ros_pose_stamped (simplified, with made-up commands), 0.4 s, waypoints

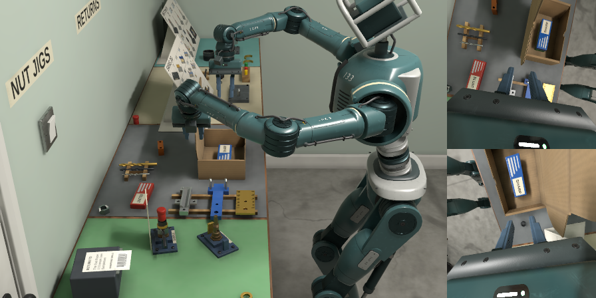R 519 -168 213, -2 16 -99, 100 9 0, 32. L 575 150 207, 5 -50 -86, -100 -9 -1, 32. Base. Camera 265 1689 985, 13 -88 -47, -99 -13 -2
right_pose: {position: {x: 0.5194, y: -0.1680, z: 0.2127}, orientation: {x: -0.671, y: -0.737, z: -0.053, w: 0.059}}
right_gripper: {position: 0.0324}
left_pose: {position: {x: 0.5745, y: 0.1498, z: 0.2069}, orientation: {x: 0.713, y: -0.651, z: 0.195, w: 0.174}}
left_gripper: {position: 0.0324}
base: {forward: 0.0000, left: 0.0000, turn_left: 0.000}

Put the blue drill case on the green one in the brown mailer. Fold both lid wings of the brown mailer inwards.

right_pose: {position: {x: 0.5835, y: -0.2142, z: 0.2393}, orientation: {x: -0.675, y: -0.733, z: -0.054, w: 0.063}}
left_pose: {position: {x: 0.5745, y: 0.1500, z: 0.2066}, orientation: {x: 0.713, y: -0.651, z: 0.194, w: 0.174}}
base: {forward: -0.0004, left: 0.0003, turn_left: 0.000}
